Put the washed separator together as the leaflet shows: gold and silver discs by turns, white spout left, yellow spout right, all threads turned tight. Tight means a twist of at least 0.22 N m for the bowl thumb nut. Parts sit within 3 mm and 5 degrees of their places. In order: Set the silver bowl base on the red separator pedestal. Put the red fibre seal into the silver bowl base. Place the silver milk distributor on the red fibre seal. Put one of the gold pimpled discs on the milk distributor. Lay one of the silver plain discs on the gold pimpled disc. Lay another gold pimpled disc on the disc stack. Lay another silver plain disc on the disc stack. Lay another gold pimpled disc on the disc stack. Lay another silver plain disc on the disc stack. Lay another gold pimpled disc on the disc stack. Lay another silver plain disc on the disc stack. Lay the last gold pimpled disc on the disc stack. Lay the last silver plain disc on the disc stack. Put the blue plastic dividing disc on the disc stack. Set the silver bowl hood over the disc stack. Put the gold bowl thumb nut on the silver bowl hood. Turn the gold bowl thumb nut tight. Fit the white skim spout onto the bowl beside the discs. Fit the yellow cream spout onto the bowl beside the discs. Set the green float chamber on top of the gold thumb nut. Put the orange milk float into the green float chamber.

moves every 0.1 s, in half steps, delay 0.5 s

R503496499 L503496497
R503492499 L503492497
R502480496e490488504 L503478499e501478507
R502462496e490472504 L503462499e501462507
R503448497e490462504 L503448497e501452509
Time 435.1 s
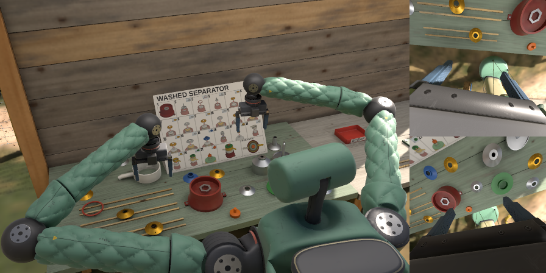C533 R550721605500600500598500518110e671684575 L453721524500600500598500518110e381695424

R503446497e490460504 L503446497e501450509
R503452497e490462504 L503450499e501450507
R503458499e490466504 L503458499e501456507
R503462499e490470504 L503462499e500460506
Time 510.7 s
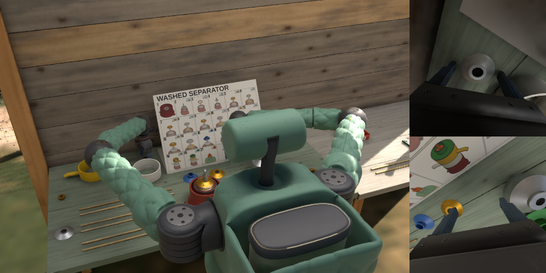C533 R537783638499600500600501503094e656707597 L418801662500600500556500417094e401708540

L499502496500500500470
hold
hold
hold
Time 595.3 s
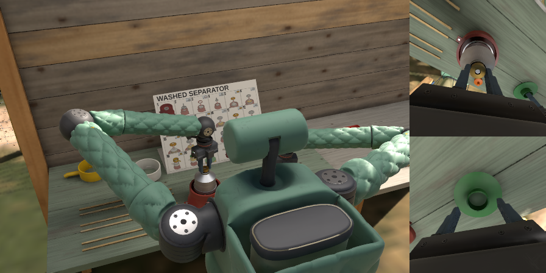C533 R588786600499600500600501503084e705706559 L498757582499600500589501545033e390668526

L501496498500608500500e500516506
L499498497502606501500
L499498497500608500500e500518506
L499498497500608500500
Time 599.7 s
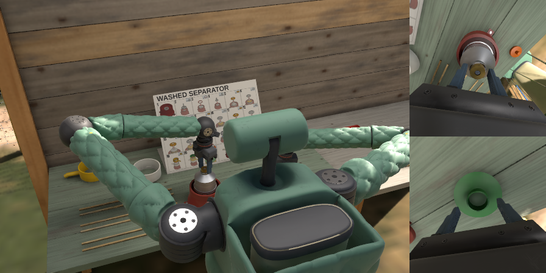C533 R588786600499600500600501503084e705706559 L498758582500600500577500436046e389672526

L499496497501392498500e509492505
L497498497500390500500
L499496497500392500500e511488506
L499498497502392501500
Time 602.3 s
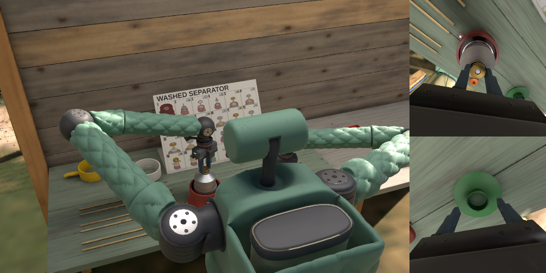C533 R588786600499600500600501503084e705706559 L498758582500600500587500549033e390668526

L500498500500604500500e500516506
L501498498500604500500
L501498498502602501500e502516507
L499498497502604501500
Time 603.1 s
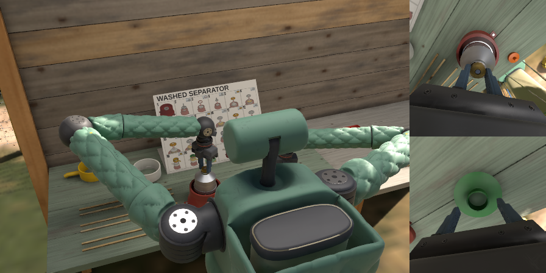C533 R588786600499600500600501503084e705706559 L498758582499600500561500421033e389674526

L501498498502604501500e501510504
L501498498500598500500
L501498498500574500500
L499498497503548499500
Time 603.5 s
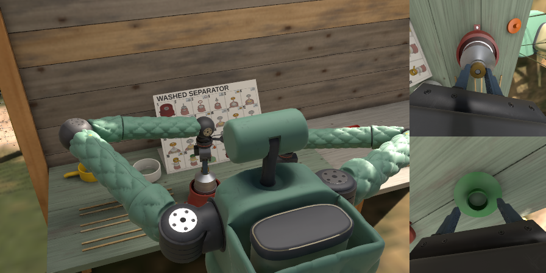C533 R588786600499600500600501503084e705706559 L498758582500600499489499401033e388676526

L499498497503534499500
L499498497501530498500e506506506
L501498498500530500500
L501498498500530500500
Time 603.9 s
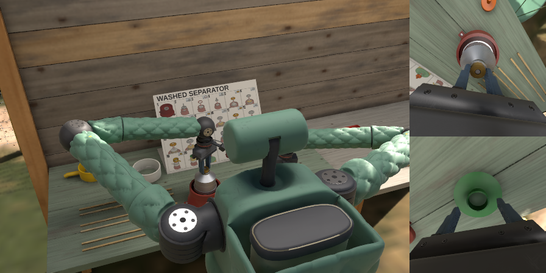C533 R588786600499600500600501503084e705706559 L498758582499600499429499430033e388678527

L501498498500532500500
L499498497501532498500
L499498497501532498500
L499498497501532498500e501506503
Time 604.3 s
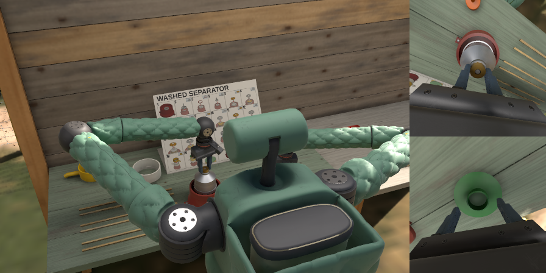C533 R588786600499600500600501503084e705706559 L498758582499600500413499451033e388679526

L501496496500530500500
L501496496500530500500
L501496498500532500500
L499498497501532498500
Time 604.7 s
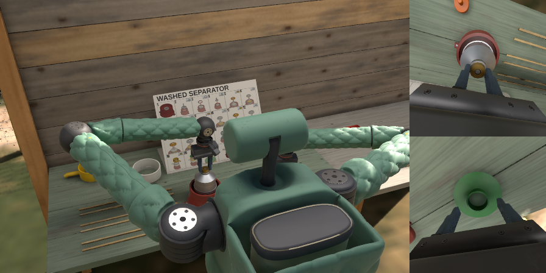C533 R588786600499600500600500503084e705706559 L498758582499600500404499473033e387680526

L499498497501532498500
L499496497501530498500
L499496497500532500500e506502506
L499496497500532500500
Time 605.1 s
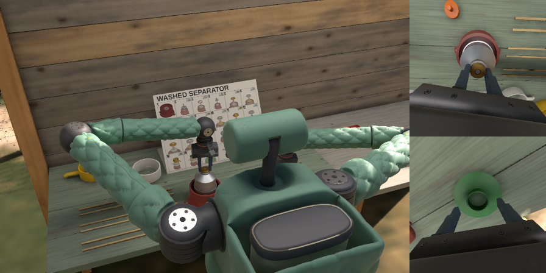C533 R588786600499600500600501503084e705706559 L498758582499600500400499493033e388680527

L501496498502532501500
L499496497502530501500
L499496496500524500500
L499498497500490500500
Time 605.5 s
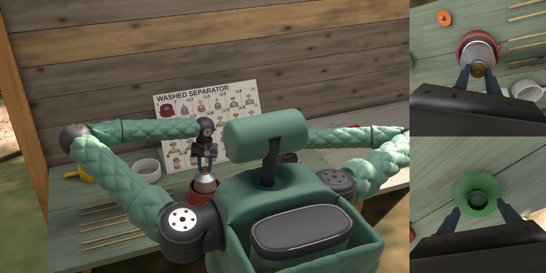C533 R588786600499600500600500503084e705706559 L498758582500600500401500516033e387681526

hold
hold
hold
hold
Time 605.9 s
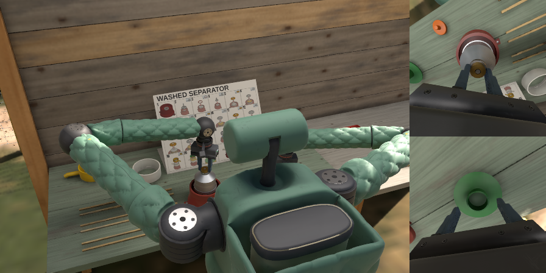C533 R588786600499600500600501503084e705706559 L498758582499600500407499536033e387681526

L499498497500510500500
L499498497500520500500
L499498497500516500500
hold
hold
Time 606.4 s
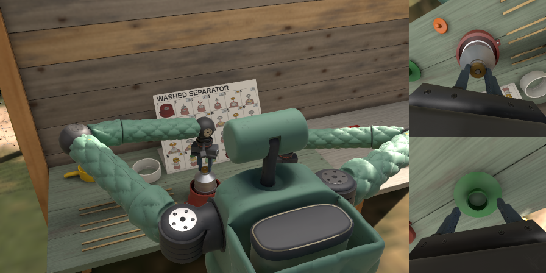C533 R588786600499600500600501503084e705706559 L498758582499600500404499529033e387681526

L499498497500512500500e506502506
L499498497500522500500
L499498497500518500500
hold
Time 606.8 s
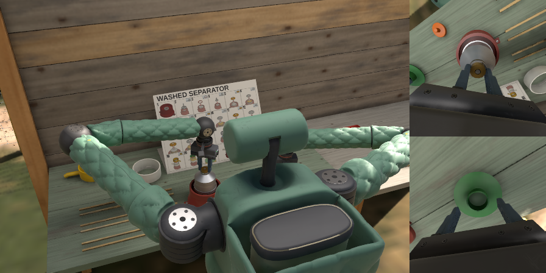C533 R588786600499600500600501503084e705706559 L498758582499600500407499537033e387682526

hold
L499498497502500501514
hold
hold
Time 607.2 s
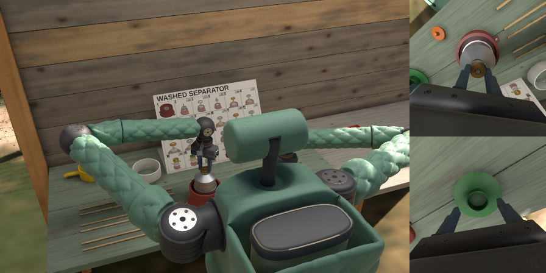C533 R588786600499600500600501503084e705706559 L498758582499600500412500547032e387682526

hold
L499496497500492500500
L499496497500454500500e506500506
L499496497501416498500
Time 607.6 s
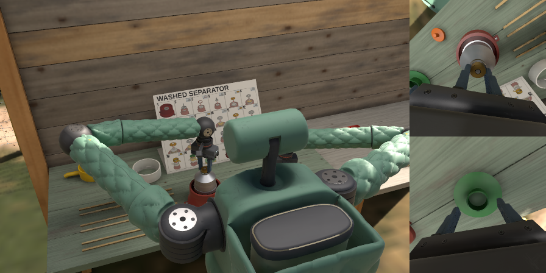C533 R588786600499600500600501503084e705706559 L498758582499600500412499547046e387682526

L499498497501396498500e505496504
L499498497500392500500
L499496497500392500500e508494507
L499498497500390500500
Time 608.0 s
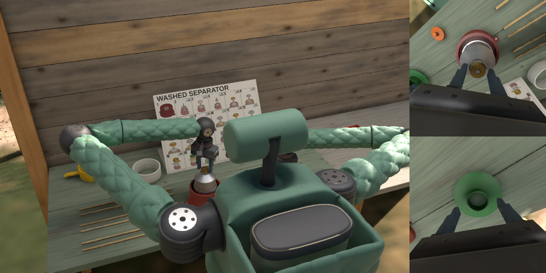C533 R588786600499600500600501503084e705706559 L498758582499600500406499534046e387681526

L499498497502390501500e506496506
L499498497502396501500
L499496497501436498500
L499498497501476498500
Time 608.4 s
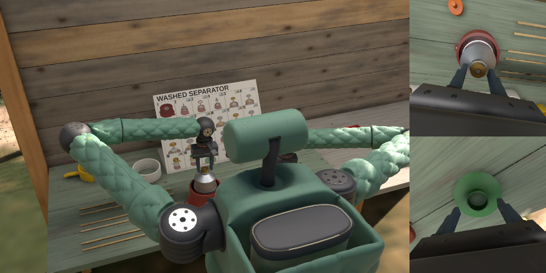C533 R588786600499600500600501503084e705706559 L498758582499600500409499458046e387679526

L499498497500496500500
L499498497500500500478
hold
hold
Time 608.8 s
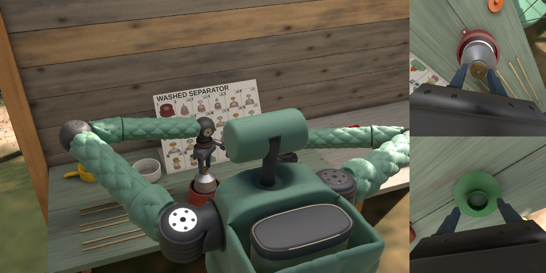C533 R588786600499600500600501503084e705706559 L498758582499600500456500410046e387678526

hold
hold
hold
L501496498500514500500e508498507
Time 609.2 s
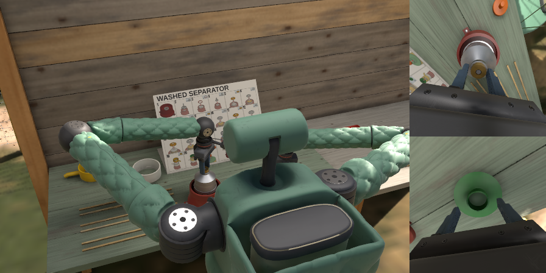C533 R588786600499600500600501503084e705706559 L498758582500600500458500409033e387678526

L501496498500526500500
L499496497500532500500
L499496497502532501490
L499496497502530501500
L499496497500532500500
L499498497500496500500
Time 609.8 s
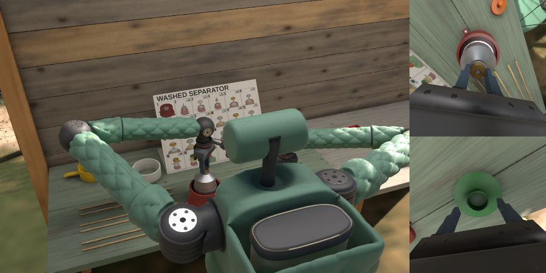C533 R588786600499600500600501503084e705706559 L498758582500600500450500414032e388678526

hold
hold
hold
hold
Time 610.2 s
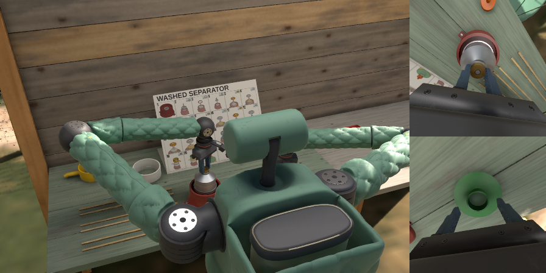C533 R588786600499600500600501503084e705706559 L498758582499600500432499427031e387679526

L499498497500512500500
L499498497500522500500
L499498497500516500500
hold
hold
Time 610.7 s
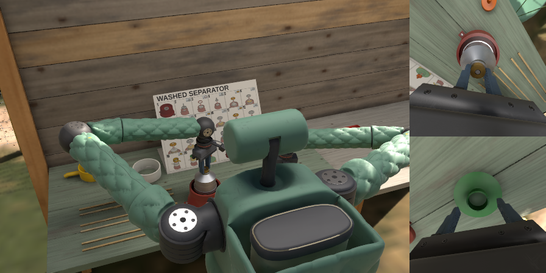C533 R588786600499600500600501503084e705706559 L498758582499600500437500422031e387679526

L499498497500504500515
hold
hold
hold
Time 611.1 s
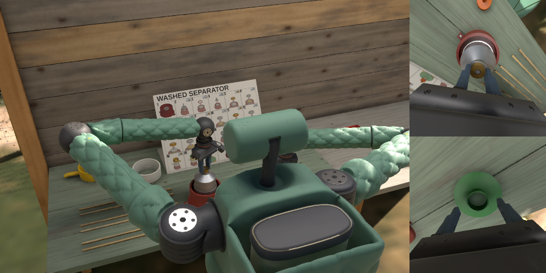C533 R588786600499600500600501503084e705706559 L498758582499600500431500428031e387680526

L499492497e508498507
L499472497e506484502
L496450499
L470450509500494500500
L440466520500486500500
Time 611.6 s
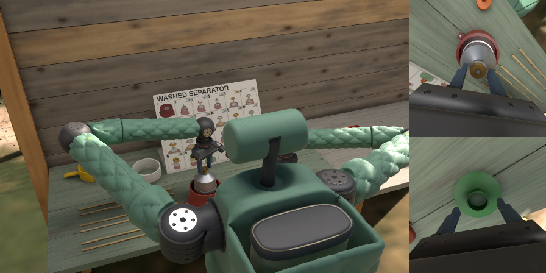C533 R588786600499600500600501503084e705706559 L498758582499600500430499428046e387680526

L417492531500476500500
L410514534500470500490e468516465
L409530536500466500500e469522468
L412532535502466501500e472526471
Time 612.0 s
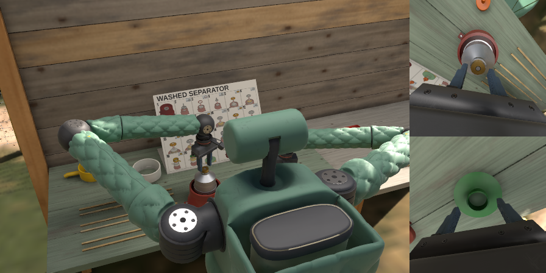C533 R588786600499600500600501503084e705706559 L497752582499600500430500429046e386675524

L414536534502466501500e478528478
L415536532500466500500e478528478
L410538533500466500500e483526481
L410538534502466501500
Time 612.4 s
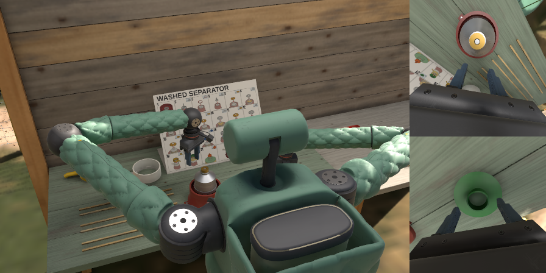C533 R588786600500600500600500503084e705707559 L478753590500600500447499415036e378677515

L412538533502466501500
L414540534500466500500
L417540533500466500500
L417542531502466501500e496524499
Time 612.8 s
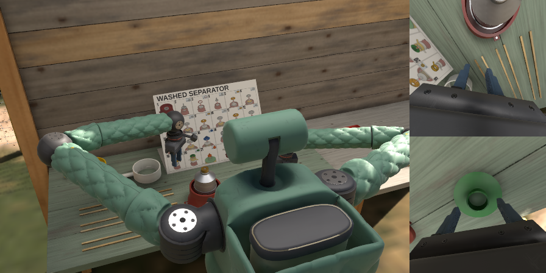C533 R588786600499600500600501503084e705706559 L462760597500600499467499405036e373682508

L429538526502472501500
L442532522502476501500
L459528513500486500500
L474522508500494500500
